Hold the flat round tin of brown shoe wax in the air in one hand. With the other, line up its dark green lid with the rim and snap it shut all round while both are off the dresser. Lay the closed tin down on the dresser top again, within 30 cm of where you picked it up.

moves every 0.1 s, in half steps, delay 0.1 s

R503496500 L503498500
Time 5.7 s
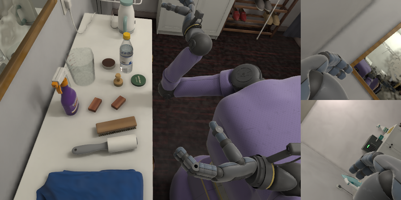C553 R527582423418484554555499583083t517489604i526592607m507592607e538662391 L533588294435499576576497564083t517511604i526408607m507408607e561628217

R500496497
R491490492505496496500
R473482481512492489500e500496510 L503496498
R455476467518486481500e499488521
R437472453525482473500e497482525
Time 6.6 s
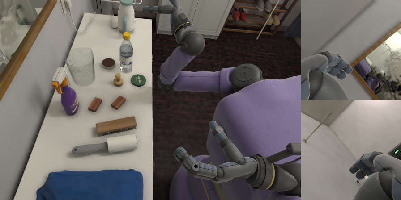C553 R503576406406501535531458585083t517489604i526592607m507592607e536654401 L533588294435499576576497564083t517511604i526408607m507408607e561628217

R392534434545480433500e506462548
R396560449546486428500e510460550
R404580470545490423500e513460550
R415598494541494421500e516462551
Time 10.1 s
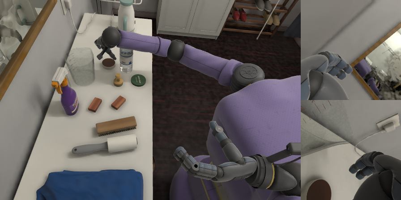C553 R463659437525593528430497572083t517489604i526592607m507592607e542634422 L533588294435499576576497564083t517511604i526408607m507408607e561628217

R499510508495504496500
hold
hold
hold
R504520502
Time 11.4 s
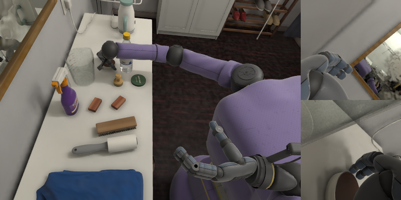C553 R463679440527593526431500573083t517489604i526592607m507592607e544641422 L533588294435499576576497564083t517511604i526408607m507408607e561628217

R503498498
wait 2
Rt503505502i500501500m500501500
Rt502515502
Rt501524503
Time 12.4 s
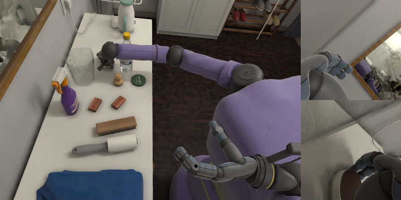C553 R463679440527593526431500573063t519510607i526589606m507589606e544641422 L533588294436499576576497564083t517511604i526408607m507408607e561628217

Rt501528492
Rt501532490i500493501
Rt501537487
Rt500535487i500489502
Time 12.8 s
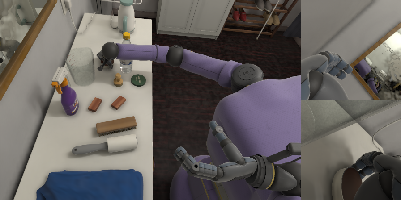C553 R464680440527593526431500573062t520517605i526594605m507594605e544641422 L533588294436499576576497564083t517511604i526408607m507408607e561628217

Rt499533487
R503490498 L502500499
R503468498t505530488 L496514498506504495500
R504442495t506529488 L485530496512510489500
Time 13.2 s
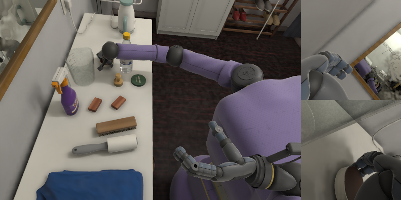C553 R464678440527593526431500573061t518520605i526597605m507597605e544641422 L533589294436499577577495564083t517511604i526408607m507408607e562630217

R504416489498496501500t507529488 L476544495517516482500
R505400481496492501500t504529489 L471554495520518480500e524594495
R507394470491488502500t501529489 L468558494521518479500e530598497
R510400457488482501500t498529489 L466562495521520479500e536584491
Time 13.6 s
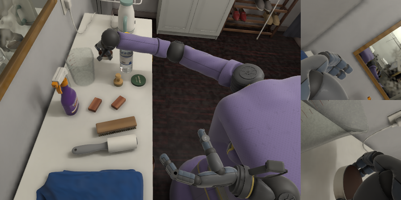C553 R464659436525594524428502569061t523520605i526596605m507596605e543634423 L527600294446496584582475551083t517511604i526408607m507408607e566647215

R517416447485476504500 L468562494523520477500e540570483
R525436441481472505500 L468562494523520477500e539560485
R535462441481470505500 L468558497521520479500e539552488
R541486441481470505500 L468560497521518479500e537546489
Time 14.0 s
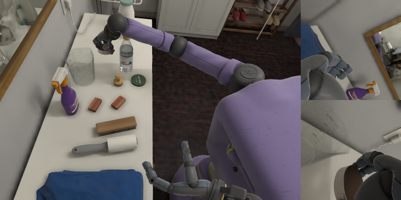C553 R468645424519597516415508553062t520519605i526597605m507597605e546631427 L519614294458490590582454533083t517511604i526408607m507408607e574660212

R544502442480470503500t503529489 L468560497520518477500
R542510443480470503500 L468558494521518479500
R538514451481474505500 L474552495518518481500
R534512459484478505500t500529489 L478544497515514484500
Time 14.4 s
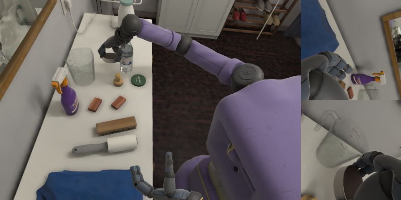C553 R477648412514599505406511532061t521520605i526597605m507597605e554634433 L513627293469482593577437514083t517511604i526408607m507408607e581667211

R527508467487482502500t499529489 L483534498513510488500
R521506474491486502500t498529489 L488526497510508490500
R514502485496492501500 L493514498
L499502498502502499500
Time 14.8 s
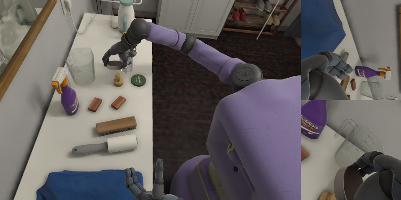C553 R481650406512599499403512521062t519520605i526597605m507597605e558635437 L509633293472477593572431505083t517511604i526408607m507408607e583669210

hold
R502496499
hold
hold
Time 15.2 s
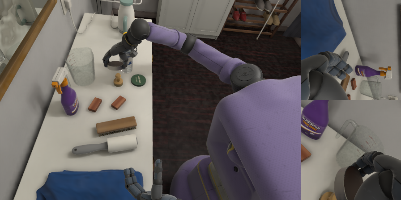C553 R481650406512599499403512521062t518519605i526597605m507597605e558635436 L509633293473477593572431504083t517511604i526408607m507408607e583669210

L504494499
L506494498
Rt505528489
hold
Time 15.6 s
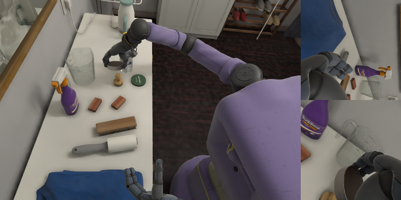C553 R481650406512599499403512521062t519520605i526597605m507597605e558635436 L510632293473477593572431504083t517511604i526408607m507408607e583669210

Rt505528489
Rt502528490
R504494499t500528490 L504494499
R504484499t498528490e498492497 L504484499e501496512
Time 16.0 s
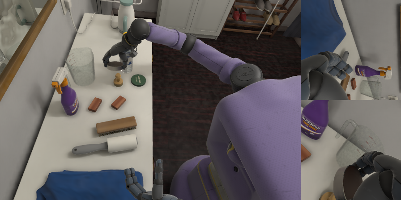C553 R481650406512599499403512521062t522520605i526597605m507597605e558635436 L510632293473477593572431504083t517511604i526408607m507408607e583669210

R504470499e497484492 L504470499e507490522
R504456499498500501500e496476488 L507458500e512478529
R504448499e495472484 L507450500e512468529
R504440499e491466482 L503442498e506460528
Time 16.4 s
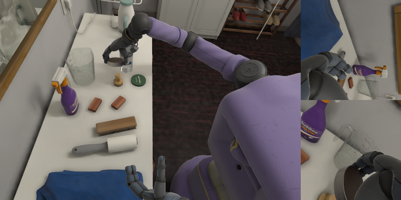C553 R481641406512599498403512521062t519519605i526597605m507597605e558629435 L511624293473477594573431504083t517511604i526408607m507408607e584665216

R504446499e492466483 L502448499500500500500e507460522
R502452499501500502500e496466485 L502456499e509460518
R502458499t503528490e496466485 L502458499e510462517
R502456499e496466485 L503456498e509460516
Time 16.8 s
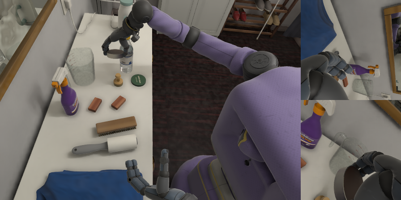C553 R481631407511599499403511521062t519520605i526597605m507597605e558622432 L510614293473477594573431504083t517511604i526408607m507408607e586656220

R503456498e496464485 L503456498e509460516
R503456498e498464487 L503458498e509460516
R502454499e496464485 L502456499e509458516
R502456499t500528490e496462485 L502456499e508458517
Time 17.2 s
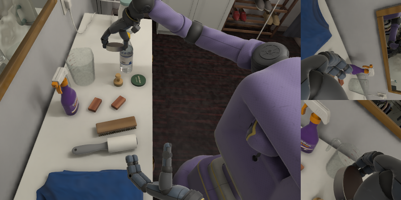C553 R481622406511599499403511521062t521520605i526597605m507597605e558614430 L510605293473477594573431504083t517511604i526408607m507408607e588648223

R502458499e498462487 L502458499e509460516
R502460499500500500500e496464485 L500462497e509462516
R500460497e497466482 L500464497e509462518
R502470496e499470486 L502470499e512466519
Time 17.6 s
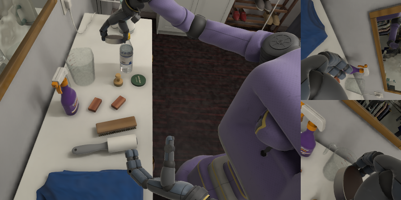C553 R481614406512599499403512521062t520519605i526597605m507597605e558606427 L510596293473477594573431504083t517511604i526408607m507408607e590639226

R503482498e498484487 L502482499e509482518
R502492499500500500500 Le502496513
hold
R502494499 L502496496
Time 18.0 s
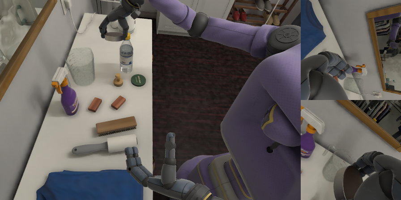C553 R481613406512599499403512521061t520520606i526597605m507597605e558604426 L509595293473477594573431504083t517511604i526408607m507408607e592637229

L505494496500500500500
hold
R508496491500498500500 L504502505503500498500
R515498474496494501500 L504518515511504494500e506504498
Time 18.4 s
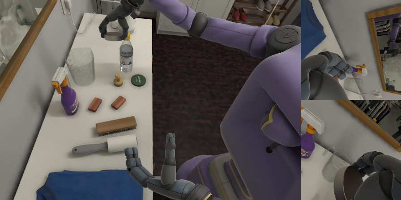C553 R481612406512599499403512521062t520520605i526597605m507597605e558604426 L510595293473477593572431504083t517511604i526408607m507408607e592637229

R524500452492488503500 L503534528520508490500e511506492
R530502434491482504500 L504546535526510485500e511508492
R536504425490480503500 L504552542530510483500e510510497
R537504419488480504500 L504556545530510483500e510508500
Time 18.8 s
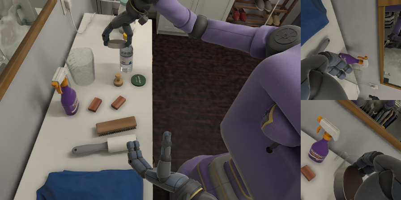C553 R487614393510599493401511509062t520519605i526597605m507597605e560608426 L510604301476463590564425486083t517511604i526408607m507408607e595639228

R538504418486480505500 L504558545531510484500e505506504
R538504418486478505500 L504558545532512483500e504510512
R537504419488478504500 L504558545531512481500e507520535
R537504417487478502500 L503558548531512481500
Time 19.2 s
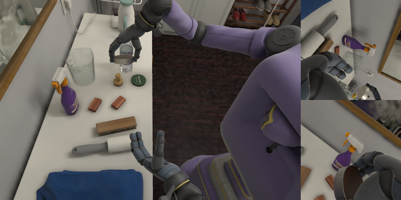C553 R494615375508599485401507492061t520520606i526597605m507597605e561614424 L510617311477446581552423463083t517511604i526408607m507408607e596642231

R538506418487478502500 L505558546530512483500
R537506419488478504500 L507556545530510483500
R537504419486480505500 L505552544528510484500
R538506418486480505500 L505546539525510486500e505510556
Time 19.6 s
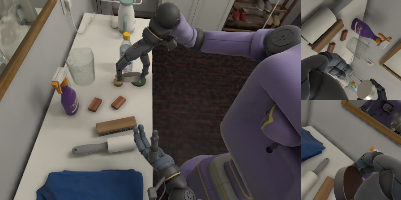C553 R502617358509597477403503476062t520520605i526597605m507597605e560619419 L511629321475432569538427443083t517511604i526408607m507408607e600649247

R537510419488480504500 L504536532522508489500e498500537
R533516425490482503500 L505528524517506490500e495498526
R530520434492486503500 L504518515510504493500e495496516
R526526448496492501500 L503508508505502496500e496496508
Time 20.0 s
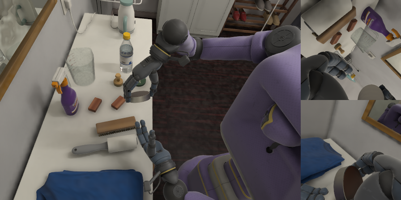C553 R509621342510595471407498463062t520519605i526597605m507597605e559625413 L511636326473426562530433432083t517511604i526408607m507408607e600649253

R519528458497496500500
R514526469
R510518480 L503496498
R506508491
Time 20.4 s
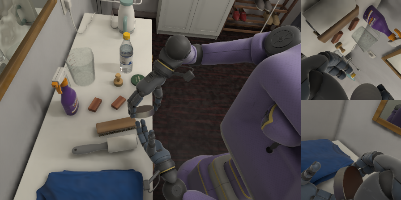C553 R512627335510595470408498462061t520520606i526597605m507597605e561629410 L511636326473426561529433432083t517511604i526408607m507408607e600649253

hold
hold
hold
R504502492497500500500
R505510484496498498500
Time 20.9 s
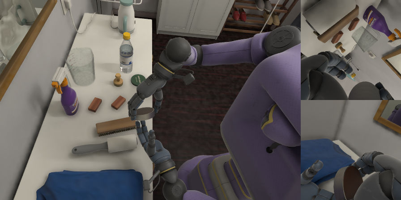C553 R512627334510595469408498462061t520520606i526597605m507597605e561630410 L511636326473426561529433432083t517511604i526408607m507408607e600649253

R507516480496498495500
R507516480498498497500
R507514482
R506512485499500498500
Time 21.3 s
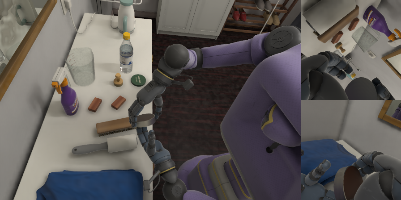C553 R513631330513594467408499460062t519519605i526597605m507597605e562632407 L511636326473426561529433432083t517511604i526408607m507408607e600649253

R507508490
R505504494
hold
R503498498
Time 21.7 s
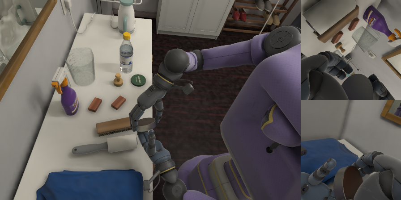C553 R514633329514593467408500460062t520519605i526597605m507597605e562633407 L511636326473426561529433432083t517511604i526408607m507408607e600649253

hold
hold
Lt500496501i500505500m500505500
hold
Li500505500m500505500
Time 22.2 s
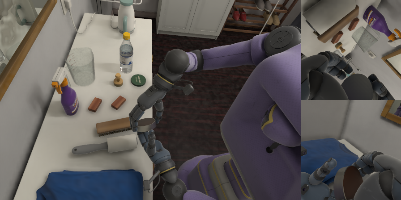C553 R514633329514593467408500460061t520520606i526597605m507597605e562633407 L511636326473426561529433432083t517509605i526410607m507410607e600649253

Lt500493501i500505500m500505500
Li500505500m500505500
Lt500495500i500505500m500505500
Lt500496500i500505500m500505500
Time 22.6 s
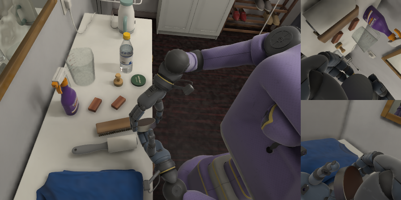C553 R514633329514593467408500460062t520520605i526597605m507597605e562633407 L511636326473426561529433432069t517501606i526417607m507417607e600649253

Lt500497500i500505500m500505500
Lt500496500i500505500m500505500
Lt499500500i500501500m500501500
Lt500486501i500510500m500505500
Lt501470498i500520498m500510500
Lt502459493i500528495m500515499
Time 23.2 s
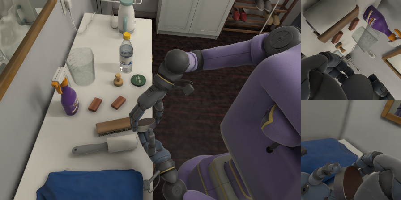C553 R514633329514593467408500460061t520520605i526597605m507597605e562633407 L511636326473426561529433432062t517498606i526421607m507421607e600649253

Lt502460493
Li500529494m500516498
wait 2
R500496497t502521494i500488503m500488503
R498496497t501507498i500496501m500496501
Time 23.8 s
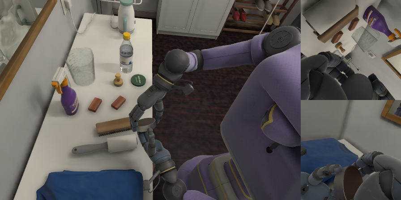C553 R514633329514593467408500461062t520519605i526597605m507597605e562633407 L511636326473426561529433432061t518497606i526421607m507421607e600649253

R493496498t500499500i500501500m500501500
R492492499t499497500i500501500m500501500
R491478512t499497500i500501500m500501500
R491464527t498479500i500497501m500497501
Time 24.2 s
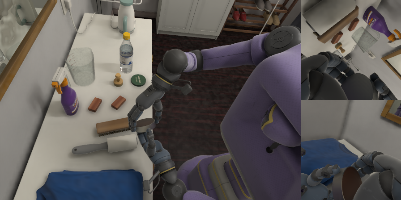C553 R512633329514593467408500460068t520514606i526597605m507597605e561632406 L511636326473426561529433432061t518497606i526421607m507421607e600649253

R487456550501498502500t497473497i500496501m500496501
R486460568502496503500i500496501m500496501
R488480584506492505500t498489498i500497501m500497501
R495506592509488506500
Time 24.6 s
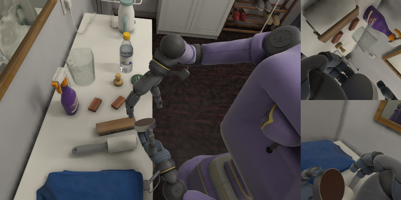C553 R508625341513594468409499459083t518490604i526594606m507594606e562627415 L511636326473426561529433432061t518497606i526421607m507421607e600649253

R499524594509488506500
R499528594509488506500
R497528592510486507500 Lt500461492
R499528591510486507500
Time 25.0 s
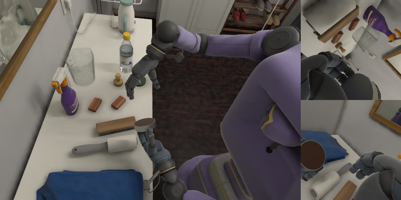C553 R507630362512596476413498450083t517488604i526592606m507592606e572624428 L511636326473426561529433432061t518497606i526421607m507421607e600649253

R499530591510488507500e543490540
R499530591510488507500
R499530591509486506500
R497528592509486506500
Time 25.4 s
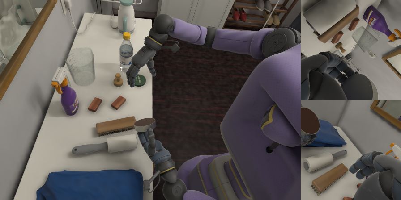C553 R506638382509598484419498442083t517488604i526592606m507592606e582621437 L511636326473426561529433432061t518497606i526421607m507421607e600649253

R499532591512488506500
R499536588513488508500
R500540586510486507500
R499544578510486507500
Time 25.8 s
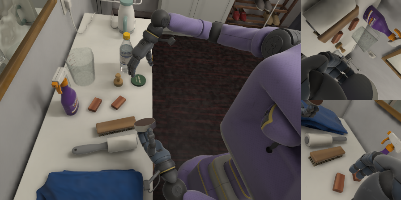C553 R505646402505600492425499434083t517488604i526592606m507592606e588619441 L511636326473426561529433432061t518497606i526421607m507421607e600649253

R502548562510488507500
R502548546509490506500
R505544529508492504500
R504534515505494504500
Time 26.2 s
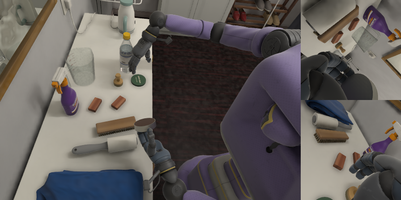C553 R505657415501600499431500428083t517488604i526592606m507592606e591621441 L511636326473426561529433432061t518497606i526421607m507421607e600649253

R504520505
R503504500
hold
hold
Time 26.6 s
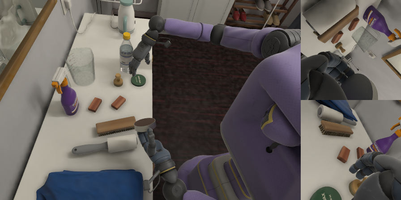C553 R505661417500600500432500426083t517488604i526592606m507592606e591622441 L511636326473426561529433432061t518497606i526421607m507421607e600649253

R503514500
R503534500
R504550502
R504552502
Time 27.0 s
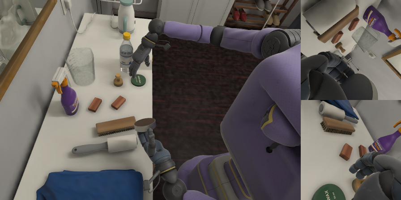C553 R505667417500600500432501426083t517488604i526592606m507592606e592625439 L511636326473426561529433432061t518497606i526421607m507421607e600649253

R503550500
R502544499
R502534499
R503526500 Lt500461493
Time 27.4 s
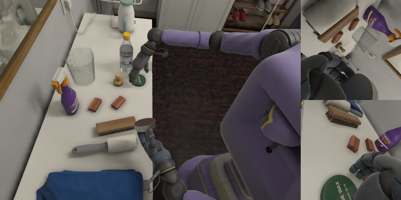C553 R506678417500600500432501426083t517488604i526592606m507592606e592629437 L511636326473426561529433432061t518497606i526421607m507421607e600649253

R502518499
R502510499
hold
hold
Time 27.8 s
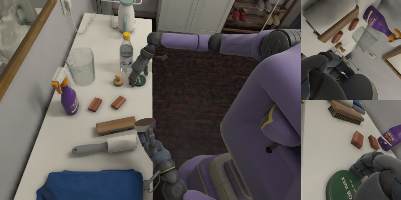C553 R505681417500600500432500426083t517488604i526592606m507592606e591630436 L511636326473426561529433432061t517497606i526421607m507421607e600649253

hold
R503498498
R503500498
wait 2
Rt503498500i500501500m500501500
Rt503509502
Rt501514503
Rt499528503i500497500m500497500
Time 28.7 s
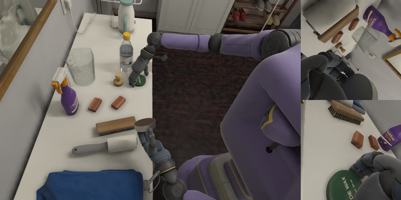C553 R506681417500600500432500426083t519491605i526593606m507593606e591630436 L511636326473426561529433432061t517497606i526421607m507421607e600649253

Rt499539498i500491500m500491500
R502500499t498541495
Rt499540492
Rt500539490
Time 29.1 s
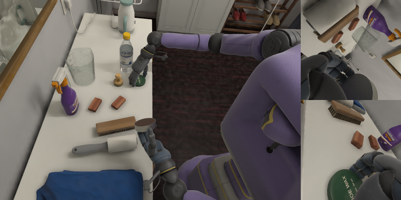C553 R506681418501600501432501426069t517509607i526593605m507593605e591630436 L511636326473426561529433432061t517497606i526421607m507421607e600649253

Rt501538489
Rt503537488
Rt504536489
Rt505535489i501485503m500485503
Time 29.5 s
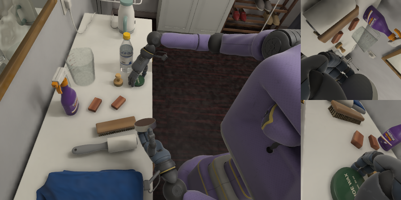C553 R506680418501600501432501426068t516514606i526598603m507598603e591630436 L511636326473426561529433432061t517497606i526421607m507421607e600649253

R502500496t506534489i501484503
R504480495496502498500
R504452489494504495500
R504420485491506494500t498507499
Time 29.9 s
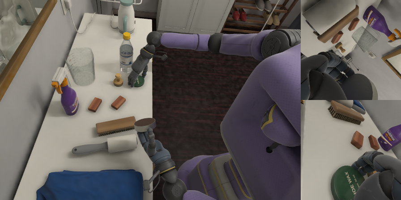C553 R506678417502600499432501427068t521516606i526599603m507599603e591629437 L511636326473426561529433432061t517497606i526421607m507421607e600649253

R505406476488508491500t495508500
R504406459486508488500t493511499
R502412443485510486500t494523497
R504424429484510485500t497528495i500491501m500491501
